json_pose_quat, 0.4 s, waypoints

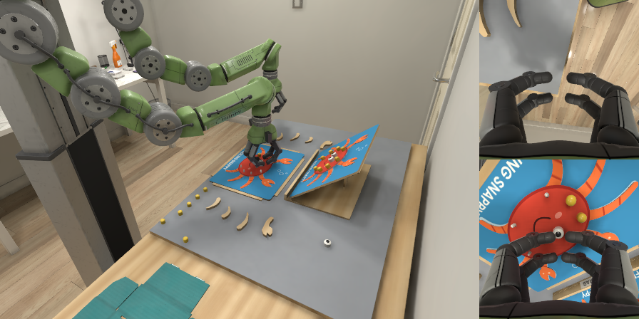R 513 106 34, 1 0 -100, 84 54 0, 12, tips 18 -12 131, 18 16 131, -18 11 131, -18 -11 131. L 514 457 74, 1 0 -100, -98 21 -1, 19, tips 18 17 131, 18 -17 131, -18 -17 130, -18 17 130. Base. Camera 606 -741 580, -17 83 -53, 98 16 -6
{"right": {"position": [0.513, 0.106, 0.034], "rotation": [0.002, 0.481, 0.877, 0.002], "gripper": 0.012, "thumb": [0.018, -0.012, 0.131], "index": [0.018, 0.016, 0.131], "middle": [-0.018, 0.011, 0.131], "ring": [-0.018, -0.011, 0.131]}, "left": {"position": [0.514, 0.457, 0.074], "rotation": [0.002, -0.628, 0.779, -0.003], "gripper": 0.019, "thumb": [0.018, 0.017, 0.131], "index": [0.018, -0.017, 0.131], "middle": [-0.018, -0.017, 0.130], "ring": [-0.018, 0.017, 0.130]}, "base": [0.000, 0.000, 0.000]}

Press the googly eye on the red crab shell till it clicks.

{"right": {"position": [0.513, 0.106, 0.032], "rotation": [0.003, 0.480, 0.877, 0.001], "gripper": 0.001, "thumb": [0.018, -0.007, 0.131], "index": [0.018, 0.009, 0.131], "middle": [-0.018, 0.004, 0.131], "ring": [-0.018, -0.004, 0.131]}, "left": {"rotation": [0.003, -0.621, 0.784, -0.001], "gripper": 0.018, "index": [0.018, -0.017, 0.130], "ring": [-0.018, 0.016, 0.130]}, "base": [0.000, -0.001, 0.000]}
